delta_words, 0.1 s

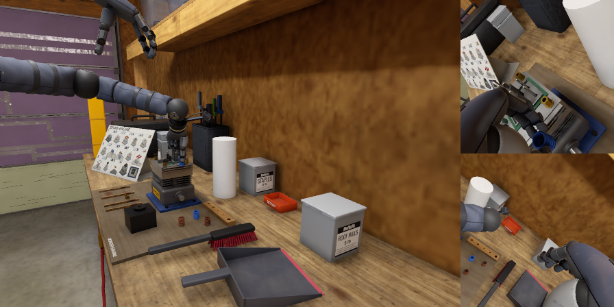R -255 -92 683, 0 100 0, 85 0 53, 96, tips 15 -12 123, 21 106 124, 4 106 125, -13 107 122, -28 104 102. L -186 256 1001, 0 100 0, 24 0 -97, 16, tips 15 -31 124, 23 -61 125, 6 -62 125, -10 -42 57, -22 -41 51. Base. Camera 482, 0 23 97, 100 -1 0

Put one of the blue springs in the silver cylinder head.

R right 0 L left 23 up 40 away 26 ccw 6 close 15t501489497i500505499m500505498r500500500l501501500 B500500500
